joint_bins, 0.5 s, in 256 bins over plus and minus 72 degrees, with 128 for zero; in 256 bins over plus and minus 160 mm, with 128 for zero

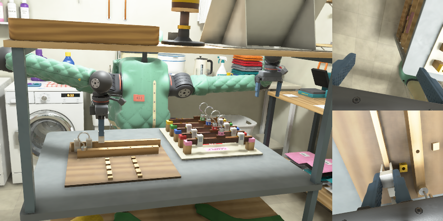R joints 124 57 -117 118 107 -84 -34, 662 -286 86, 0 0 -100, 100 0 0, 20. L joints 145 88 -116 119 106 -114 33, 516 565 208, 0 0 -100, 0 -100 0, 110. Torso joints 483. Base. Camera 1830 -345 500, -93 26 -26, 26 97 5

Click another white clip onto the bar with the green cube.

130 115 133 133 135 131 144 1 128 128 128 128 128 128 128 255 129 128 128 128
